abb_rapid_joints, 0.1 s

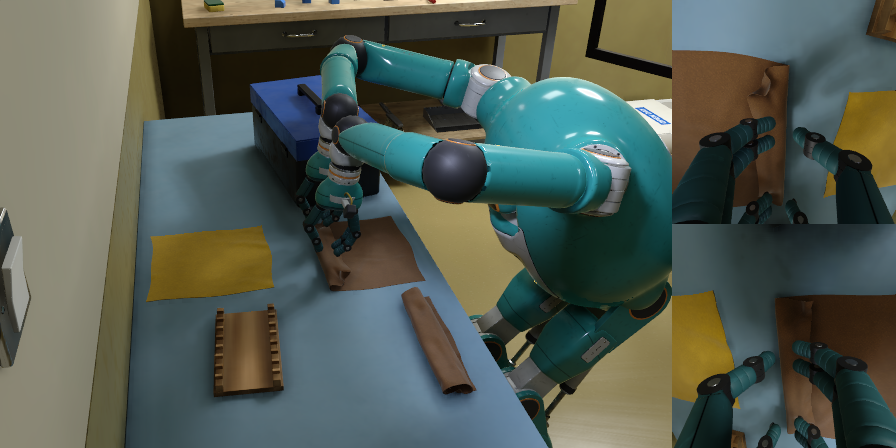R joints 125 56 -82 108 90 -83 -99, 520 -71 57, 20 0 -98, -98 1 -20, 18, tips 0 -18 146, 12 17 147, -12 17 147. L joints 134 52 -93 105 -85 76 81, 523 47 57, 20 0 -98, 98 -1 20, 19, tips 0 19 145, 12 -17 146, -12 -17 146. Torso joints 336. Base. Camera 745 1181 788, -18 -84 -51, -98 21 0
T_ROB_R: MoveAbsJ [125.3,55.8,-81.6,107.9,89.7,-83.4,-99.1], vmax, fine, tool0;
T_ROB_R: g_MoveTo 18.2;
T_ROB_R: Set_thumb [0.0,-18.3,145.6];
T_ROB_R: Set_index [11.5,17.0,146.8];
T_ROB_R: Set_middle [-11.5,17.0,147.0];
T_ROB_L: MoveAbsJ [134.1,52.2,-92.5,105.0,-85.2,75.7,80.6], vmax, fine, tool0;
T_ROB_L: g_MoveTo 18.7;
T_ROB_L: Set_thumb [0.0,18.5,145.2];
T_ROB_L: Set_index [11.5,-17.3,146.5];
T_ROB_L: Set_middle [-11.5,-17.3,146.5];
Set_torso [336.5];
Set_base [0.0,0.0,0.0];

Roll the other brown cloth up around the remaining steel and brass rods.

T_ROB_R: MoveAbsJ [125.5,56.7,-82.4,112.7,86.3,-82.4,-94.7], vmax, fine, tool0;
T_ROB_R: Set_thumb [0.0,-18.3,145.5];
T_ROB_R: Set_index [11.5,17.1,146.7];
T_ROB_R: Set_middle [-11.5,17.1,146.9];
T_ROB_L: MoveAbsJ [134.5,53.1,-93.4,109.9,-89.2,74.5,85.6], vmax, fine, tool0;
T_ROB_L: g_MoveTo 18.9;
T_ROB_L: Set_thumb [0.0,17.9,145.1];
T_ROB_L: Set_index [11.5,-17.7,146.4];
T_ROB_L: Set_middle [-11.5,-17.7,146.4];
Set_torso [337.6];
Set_base [-0.1,0.2,0.0];
